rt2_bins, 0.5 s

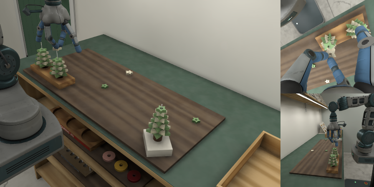R 348 201 190, 0 0 -100, 95 31 0, 3, tips 0 -9 157, 98 0 155, 0 13 157, -99 0 155. Base. Camera -202 -710 639, 64 54 -54, 67 -74 6

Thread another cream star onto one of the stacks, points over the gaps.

0 126 128 119 128 128 121 255 128 128 128 128 128 128 128 128 128 129 128 129 128 128 128
